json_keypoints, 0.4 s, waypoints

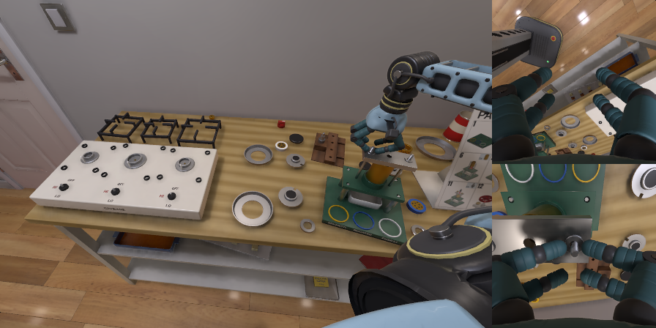R 352 -558 205, 0 0 -100, 73 68 -1, 13, tips 19 -15 109, 19 15 109, -19 15 109, -19 -14 109. L 303 240 370, 0 0 -100, 94 33 0, 49, tips 19 33 131, 19 -33 131, -19 -33 131, -19 33 131. Base. Head -29 46. Camera 123 -40 613, 61 -33 -72, -48 -88 0
{"right": {"points": [352.7, -558.0, 324.9, 339.9, -569.8, 205.0, 364.5, -547.1, 204.8], "thumb": [18.6, -14.5, 109.1], "index": [18.6, 15.1, 109.1], "middle": [-18.6, 14.6, 108.6], "ring": [-18.6, -14.4, 108.6]}, "left": {"points": [303.0, 239.4, 490.1, 335.6, 250.9, 370.1, 270.2, 228.1, 370.1], "thumb": [18.5, 32.6, 131.4], "index": [18.6, -32.9, 131.1], "middle": [-18.6, -32.8, 131.1], "ring": [-18.6, 32.8, 131.0]}, "base": [0.0, 0.0, 0.000], "head": [-0.499, 0.800]}

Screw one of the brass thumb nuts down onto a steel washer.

{"right": {"points": [352.3, -557.9, 354.0, 339.7, -569.5, 234.1, 363.8, -547.3, 233.9], "thumb": [18.6, -15.4, 109.2], "index": [18.6, 15.4, 109.1], "middle": [-18.6, 14.7, 108.5], "ring": [-18.6, -14.1, 108.5]}, "left": {"points": [302.9, 239.3, 490.1, 335.8, 251.1, 370.2, 269.9, 228.0, 370.1], "thumb": [18.5, 32.7, 131.4], "index": [18.6, -32.6, 131.1], "middle": [-18.6, -33.0, 131.1], "ring": [-18.6, 32.7, 131.3]}, "base": [0.1, -0.1, 0.000], "head": [-0.497, 0.800]}
